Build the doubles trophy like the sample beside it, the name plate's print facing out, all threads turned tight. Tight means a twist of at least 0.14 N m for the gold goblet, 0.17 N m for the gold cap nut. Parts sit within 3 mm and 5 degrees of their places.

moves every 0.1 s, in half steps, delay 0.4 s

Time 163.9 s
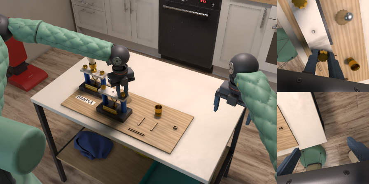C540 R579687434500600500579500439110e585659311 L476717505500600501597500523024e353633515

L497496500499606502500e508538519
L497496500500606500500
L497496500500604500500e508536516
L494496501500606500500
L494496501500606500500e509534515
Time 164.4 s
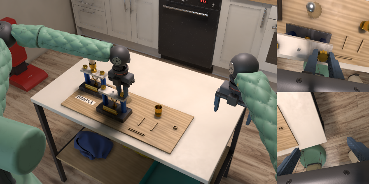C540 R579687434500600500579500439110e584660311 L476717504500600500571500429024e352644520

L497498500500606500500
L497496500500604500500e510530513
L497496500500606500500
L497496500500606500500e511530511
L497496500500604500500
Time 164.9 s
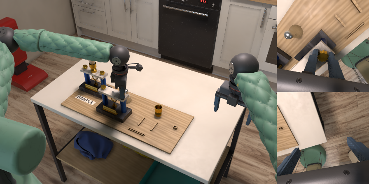C540 R579687434500600500579500439110e584660311 L476717504500600500479500402024e351652524

L497496500500604500500e510528510
L497496500500606500500
L497496500500606500500e511526509
L497496500500606500500
L497496500500604500500e514528508
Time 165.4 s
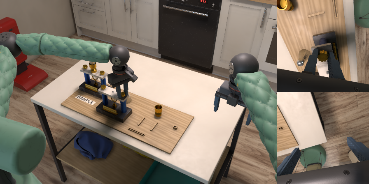C540 R579687434500600500579500439110e585660311 L476717504500600500406500466024e351659527

L497496500500604500500e512522507
L498496499500606500500
L498496499500606500500e512526507
L498496499500596500510
L498496499500562500509
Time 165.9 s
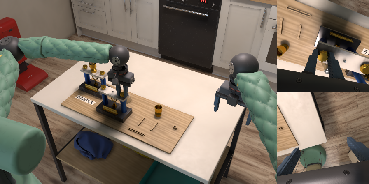C540 R579687434500600500579500439110e585660311 L476717505500600500421500561024e352665529

hold
hold
hold
hold
hold
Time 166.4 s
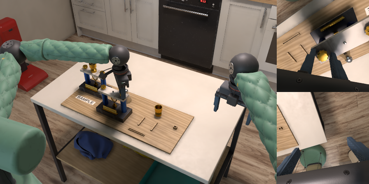C540 R579687434500600500579500439110e584660311 L476717505500600500477500597033e353670530

hold
L498498499500456500500e508492499
L498498499500412500500
L496496499500396500500e505484496
L496498499500396500500
L497496500500396500500e506480495
L497498500500398500500
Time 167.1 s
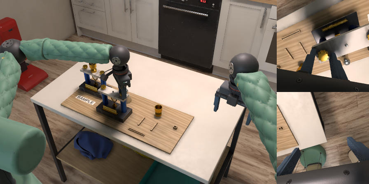C540 R579687434500600500579500439110e585660311 L476717505500600500446500584033e353668529

L498496499500396500500e506480495
L498498499500394500500
L497496500502396501500e509482495
L497498500500394500500
L497498500501396498500e508480493
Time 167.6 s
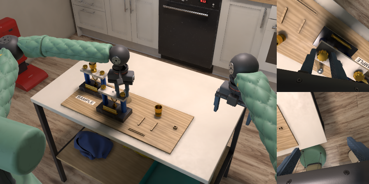C540 R579687434500600500579500439110e585660311 L476717505500600499400500500033e352661527

L496498499500398500500
L497496498500396500500e511476493
L497496500500396500500
L498496499500396500500e512476491
L498498499500396500500
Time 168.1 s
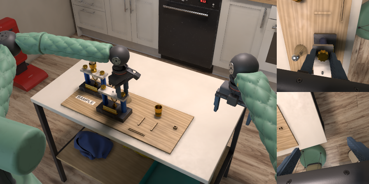C540 R579687434500600500579500439110e584660311 L476717505500600500446500416033e351655525

L497498500500398500500e512478491
L497496500500398500500
L496496499500396500500e511472489
L496498499500398500500
L498498499501396498500e515472487
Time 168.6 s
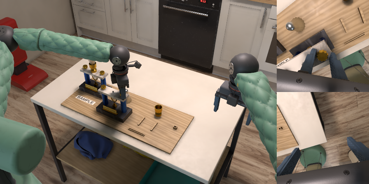C540 R579687434500600500579500439110e585660311 L476717505500600500541500409033e352647522

L498498499501394498500
L497496500500394500500e517470485
L497498500500396500500
L496496499500396500500e519466482
L496496499500398500500
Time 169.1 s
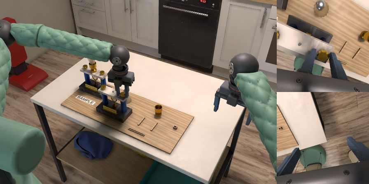C540 R579687434500600500579500439110e584660311 L476717504500600500599500485033e352638518

L498496499500396500500e522464479
L498498499501400498500
L497496500501426498500e521474483
L497498500500452500500
L498498499500462500500e523476483
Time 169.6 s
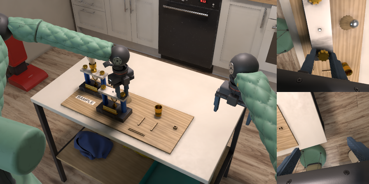C540 R579687434500600500579500439110e585660311 L476717505500600500565500576033e354627512

L498500496500466500500e543430445
L497496498500464500500e568382399
L497492500500468500500e571394398
L497492500501484498500e545454452
hold
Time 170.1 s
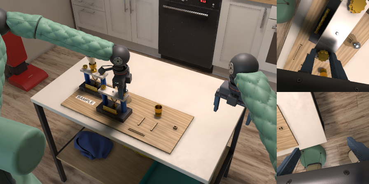C540 R579687435500600500579500439110e584660311 L476718505500600500520500598033e358615503

L494502505500500500500
L495500504500500500483
hold
hold
hold
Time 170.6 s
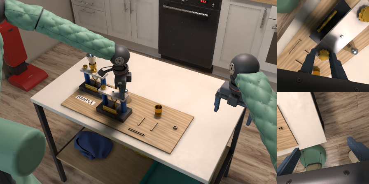C540 R579687435500600500579500439110e585659312 L476717505500600500505500600033e366600488

hold
hold
hold
hold
hold
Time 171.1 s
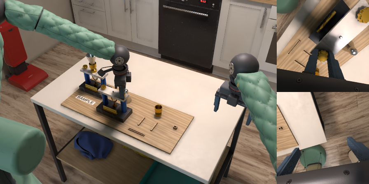C540 R579687434500600500579500439110e585660311 L476717505500600500505500600023e366600488

hold
hold
L498498499500546500500
L498498499500590500500e486556557
L498498499498602499500e475576574
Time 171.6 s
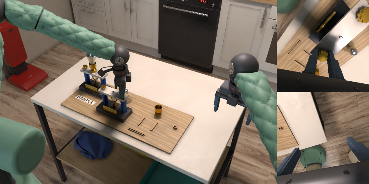C540 R579687434500600500579500439110e585660311 L476717505500600500505500600023e366600488

L497498498498602499500e472592582
L497498498498604499500
L498498499498604499500e492568552
L498498499498608499500
L497498498497606500500e499556540
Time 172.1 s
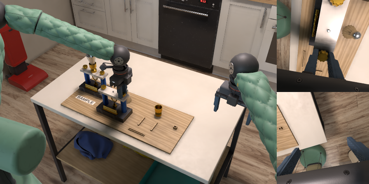C540 R579687435500600500579500439110e584660311 L476717505500600501570500571023e359613501

L497498498499606502500
L497498498500606500500e503550532
L497498498500606500500
L496498499500606500500e505548526
L496498499499604502500e506540522
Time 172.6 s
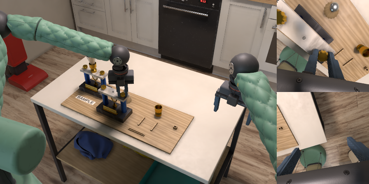C540 R579687434500600500579500439110e584660311 L476717505500600501598500478023e354628512

L496498499499608502500
L496498499500608500500e507544523
L494498501500606500500
L494498501500606500500e508538519
L496498502500606500500
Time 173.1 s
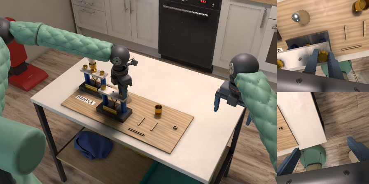C540 R579687434500600500579500439110e584660311 L477717504500600500532500405023e352639518

L496498502500604500500e511536516
L496498502500604500500
L496498502500606500500e512534514
L496498502500608500500
L497498500500606500500e511530511
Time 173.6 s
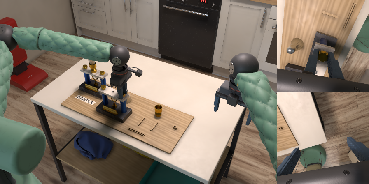C540 R579687434500600500579500439110e585660311 L476717504500600500437500423023e351648523

L497498500500606500500
L497498500500608500500e511530511
L497498500500600500500
L498498499500566500500
L497498500500526500500
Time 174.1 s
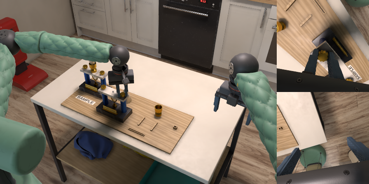C540 R579687434500600500579500439110e584660311 L476717504500600500401500513023e351656526

hold
hold
L497498498500546500500e508508503
L497498498500586500500
L498498499500562500500
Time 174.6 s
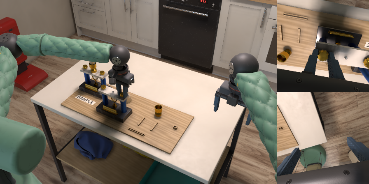C540 R579687434500600500579500439110e585660311 L476717505500600500419500558024e352660527

hold
hold
hold
L498498499500502497511
hold
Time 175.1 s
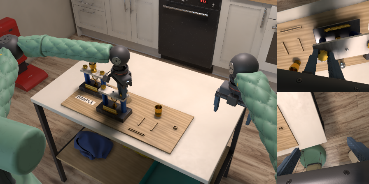C540 R579687435500600500579500439110e585660311 L476717505499600500449500586023e352662528

L498498499500502500500
hold
hold
hold
L500472500500496500500
L508448499500490500524e518476493
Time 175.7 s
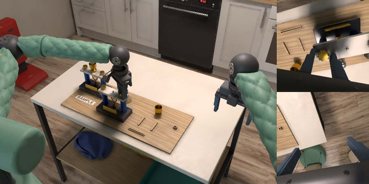C540 R579687434500600500579500439110e585660311 L476717504500600500450500586034e352662528

L532456497500464500500e542470492
L557480499500436500500e565478495
L567500499500422500500e573482494
L566510500501420498500e575484492
L563518501501420498500e573488491
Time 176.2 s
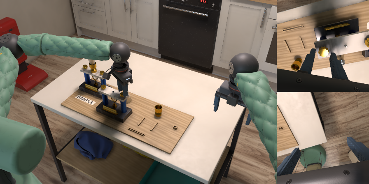C540 R579687434500600500579500439110e584660311 L478711505500600500443500582034e356657526

L562520498501418498500e573492491
L560526498500418500500e574494489
L560530498500418500500e574498489
L555534497501420498500e569504490
L552538498501418498500e570506488
